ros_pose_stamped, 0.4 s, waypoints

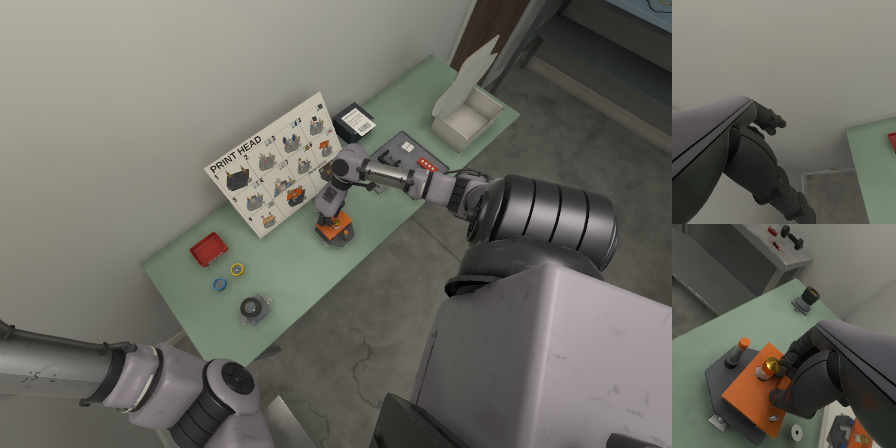R 337 -376 930, 0 2 -100, 27 96 2, 17, tips 15 32 124, 22 60 125, 5 66 125, -12 43 55, -28 40 51. L 606 140 1349, 0 0 -100, -100 0 0, 96, tips 15 12 123, 26 -105 124, 5 -106 125, -16 -106 122, -40 -102 103. Base. Head -66 68. Camera 183 -52 1764, 15 -34 -93, -92 -40 0
right_pose: {position: {x: 0.3374, y: -0.3758, z: 0.9301}, orientation: {x: -0.135, y: -0.991, z: -0.011, w: 0.001}}
right_gripper: {position: 0.0167}
right_thumb: {thumb_x: 0.0153, thumb_y: 0.0315, thumb_z: 0.1243}
right_index: {index_x: 0.0216, index_y: 0.0604, index_z: 0.1247}
right_middle: {middle_x: 0.0050, middle_y: 0.0661, middle_z: 0.1253}
right_ring: {ring_x: -0.0118, ring_y: 0.0431, ring_z: 0.0555}
right_little: {little_x: -0.0277, little_y: 0.0399, little_z: 0.0505}
left_pose: {position: {x: 0.6065, y: 0.1403, z: 1.3491}, orientation: {x: 0.707, y: -0.707, z: 0.000, w: 0.000}}
left_gripper: {position: 0.0960}
left_thumb: {thumb_x: 0.0150, thumb_y: 0.0120, thumb_z: 0.1231}
left_index: {index_x: 0.0259, index_y: -0.1054, index_z: 0.1244}
left_middle: {middle_x: 0.0050, middle_y: -0.1062, middle_z: 0.1253}
left_ring: {ring_x: -0.0161, ring_y: -0.1064, ring_z: 0.1217}
left_little: {little_x: -0.0397, little_y: -0.1020, little_z: 0.1032}
base: {forward: 0.0000, left: 0.0000, turn_left: 0.000}
head: {pan: -1.158, tilt: 1.185}

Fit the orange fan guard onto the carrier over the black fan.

right_pose: {position: {x: 0.3388, y: -0.3763, z: 0.9321}, orientation: {x: -0.135, y: -0.991, z: -0.011, w: 0.001}}
right_gripper: {position: 0.0283}
right_thumb: {thumb_x: 0.0153, thumb_y: 0.0254, thumb_z: 0.1243}
right_index: {index_x: 0.0227, index_y: 0.0670, index_z: 0.1248}
right_middle: {middle_x: 0.0050, middle_y: 0.0701, middle_z: 0.1253}
right_ring: {ring_x: -0.0118, ring_y: 0.0401, ring_z: 0.0615}
right_little: {little_x: -0.0267, little_y: 0.0378, little_z: 0.0556}
base: {forward: -0.0001, left: -0.0001, turn_left: 0.000}
